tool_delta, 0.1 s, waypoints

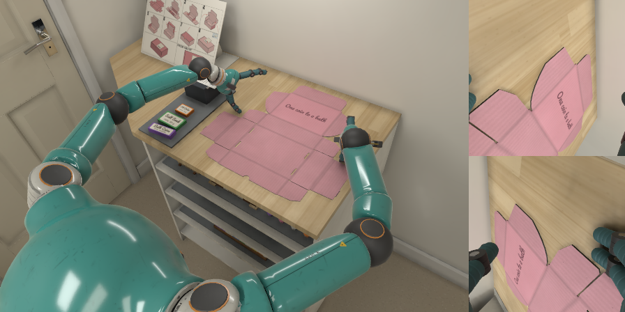R 270 860 824, 14 69 71, -14 72 -68, 96, tips 0 -59 146, 12 54 147, -12 54 147. L -23 844 1077, 64 70 32, 63 -72 29, 126, tips 0 84 140, 12 -81 142, -12 -80 143. Base. Camera 913, -7 74 67, 100 10 0

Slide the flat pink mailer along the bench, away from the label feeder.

R494511491499500501508t500500500i500507500m500508499 L492490493500500501500t500499500i500496498m500495497 B500501500
